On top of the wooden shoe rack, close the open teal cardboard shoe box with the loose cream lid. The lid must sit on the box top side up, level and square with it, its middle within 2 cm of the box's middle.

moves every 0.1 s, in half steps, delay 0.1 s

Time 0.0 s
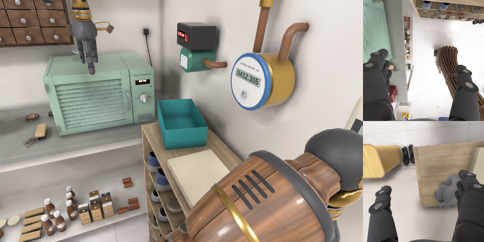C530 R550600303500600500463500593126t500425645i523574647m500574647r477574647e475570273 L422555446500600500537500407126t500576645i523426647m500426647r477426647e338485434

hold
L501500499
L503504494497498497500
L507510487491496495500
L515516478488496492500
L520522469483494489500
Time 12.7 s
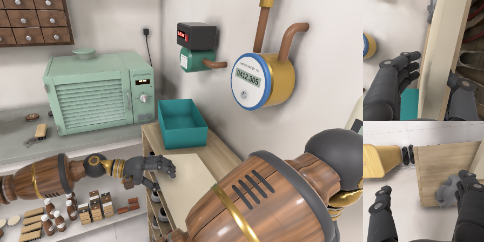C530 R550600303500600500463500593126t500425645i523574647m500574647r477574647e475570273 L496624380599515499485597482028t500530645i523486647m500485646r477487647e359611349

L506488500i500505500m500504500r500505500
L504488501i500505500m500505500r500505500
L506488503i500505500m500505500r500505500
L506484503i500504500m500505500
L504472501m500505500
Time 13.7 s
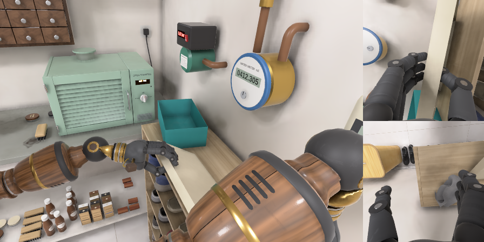C530 R550600303500600500463500593126t500425645i523574647m500574647r477574647e475570273 L498607381599515499485597482004t500520642i523500644m500498644r477501644e362611349

L500460500t500480491i500514494m500510496r500513494
L500486500
L499498499500500497500t500480491i500515493r500514493
Lm500510495
hold
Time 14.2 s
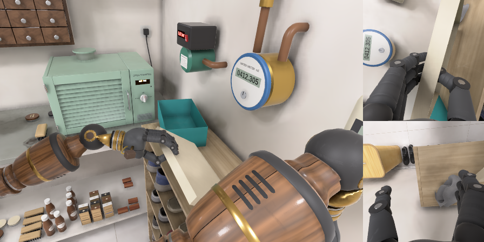C530 R550600303500600500463500593126t500425645i523574647m500574647r477574647e475570273 L498598381599514499486597482000t500517642i523501645m500501644r477502644e364611349

L500498500
hold
hold
L500498500
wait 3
L502490504497508494500
L505482510497516489500
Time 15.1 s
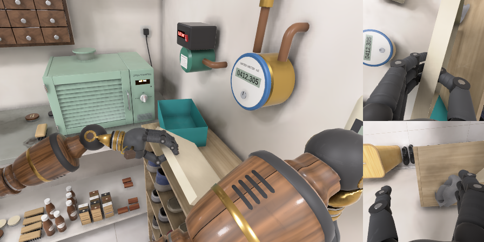C530 R550600303500600500463500593126t500425645i523574647m500574647r477574647e475570273 L498598381599514499486597482000t500517642i523502645m500501644r477502644e364611349

L505478521495522485500
L504476531495528485500
L500474544497532486500
L497472554498534487500
L492472571500532489500
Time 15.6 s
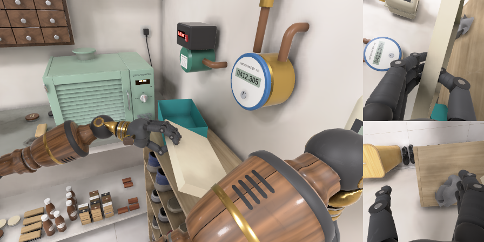C530 R550600303500600500463500593126t500425645i523574647m500574647r477574647e475570273 L499592387597502476494598481000t500517642i523502645m500501644r477502644e364610372

L488472587501528490500
L484474594501520490500
L481478594500514492500
L478486594498508493500
L478490594500502494500
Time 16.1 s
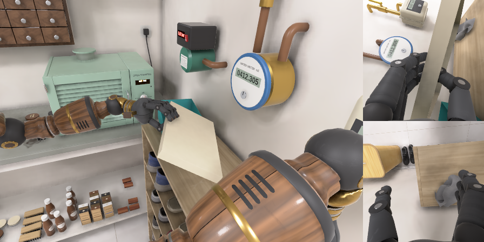C530 R550600303500600500463500593126t500425645i523574647m500574647r477574647e475570273 L496585410589494454498598483000t500517642i523502645m500501644r477502644e366598401

L477496593498498496500
L476500592498496496500
L475502589500492497500i500515491m500510495r500514492
L477502584500490497500
L475502580500490497500
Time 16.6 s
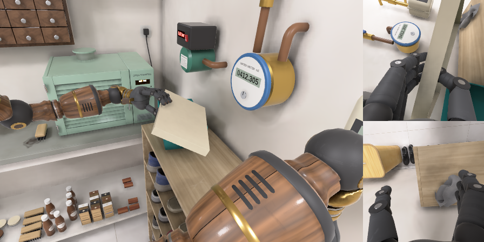C530 R550600303500600500463500593126t500425645i523574647m500574647r477574647e475570273 L489584436589490456502598482000t500518642i523502645m500501644r477503644e366589414

L475502577500490497500
L476502573500490497500
L478502572500488497500
L477504569500488497500
L477502566500488497500
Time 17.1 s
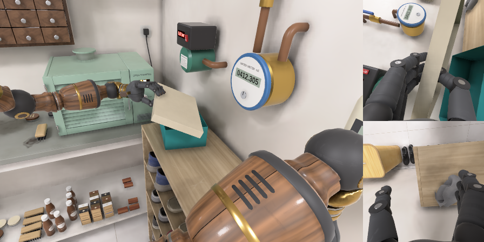C530 R550600303500600500463500593126t500425645i523574647m500574647r477574647e475570273 L482585457593488465506598482000t500518642i523502645m500501644r477503644e366583420

L476502562500488497500
L476500559500488497500
L479500549499488499500
L486500536499492499500
L492500517
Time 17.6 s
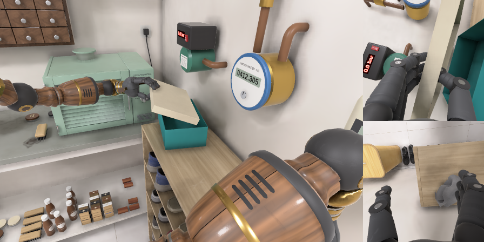C530 R550600303500600500463500593126t500425645i523574647m500574647r477574647e475570273 L476586474596486475510598483000t500518642i523502645m500501644r477503644e367578424

L499498504500498500500
L500500500500498500500
L499498499
hold
L500500500
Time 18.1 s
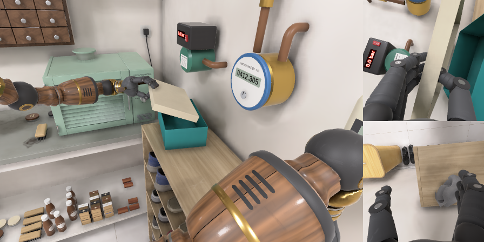C530 R550600303500600500463500593126t500425645i523574647m500574647r477574647e475570273 L475586477596485477511598483000t500518642i523502645m500501644r477503644e367578424

L500506500
L501512499
L503516497
L501518499
L500518500t500480492m500511494r500515492
